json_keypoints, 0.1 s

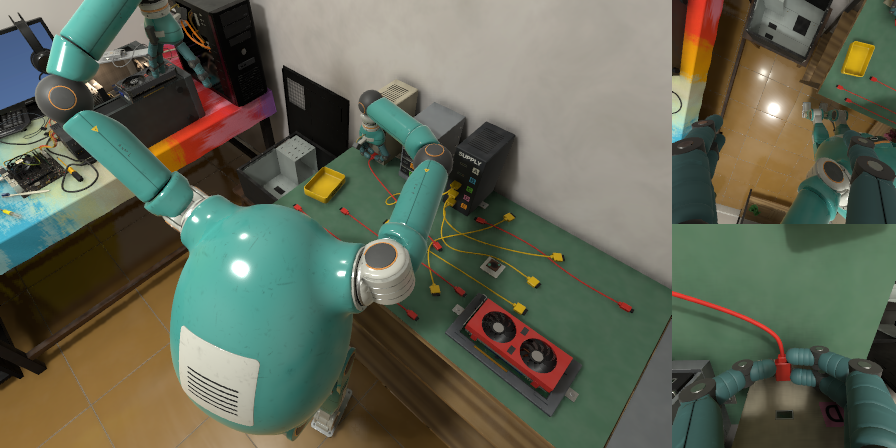R 633 -10 830, 12 -2 -99, 30 95 2, 11, tips 0 -16 129, 12 10 130, -12 13 131. L 329 389 1221, 0 0 -100, 0 -100 0, 126, tips 0 75 145, 12 -74 147, -12 -74 147. Base. Camera -296 -333 1722, 55 28 -79, 41 -91 -4
{"right": {"points": [618.6, -7.7, 949.1, 628.6, -24.1, 829.7, 637.9, 4.9, 830.4], "thumb": [0.0, -16.1, 129.4], "index": [11.5, 10.1, 129.7], "middle": [-11.5, 13.0, 130.6]}, "left": {"points": [329.0, 389.2, 1340.7, 329.1, 316.1, 1220.7, 329.0, 462.2, 1220.6], "thumb": [0.0, 75.1, 145.4], "index": [11.5, -74.1, 146.5], "middle": [-11.5, -74.1, 146.5]}, "base": [0.0, 0.0, 0.000]}

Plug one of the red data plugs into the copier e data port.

{"right": {"points": [617.6, -7.5, 948.7, 626.9, -26.2, 829.3, 637.6, 7.3, 830.0], "thumb": [0.0, -19.1, 129.4], "index": [11.5, 13.1, 129.7], "middle": [-11.5, 16.0, 130.6]}, "left": {"points": [328.8, 389.2, 1340.7, 328.9, 316.1, 1220.7, 328.9, 462.2, 1220.7]}}
